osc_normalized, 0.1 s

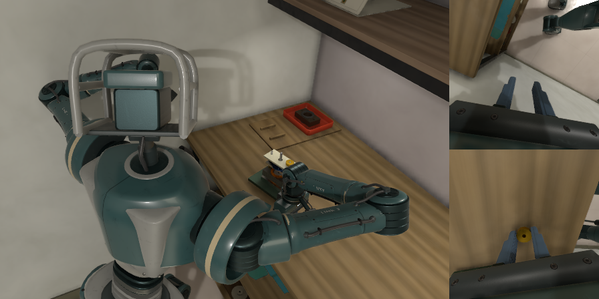R 393 -163 16, 0 1 -100, -99 16 0, 26. L 330 330 221, 0 0 -100, -99 17 0, 32. Base. Camera -341 -491 930, 62 49 -62, 62 -78 1

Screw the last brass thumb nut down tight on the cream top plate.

[0.001, 0.000, 0.031, 0.000, 0.000, 0.000, 0.70, 0.000, 0.000, 0.000, 0.000, 0.000, 0.000, 0.42, 0.000, 0.000, 0.000]
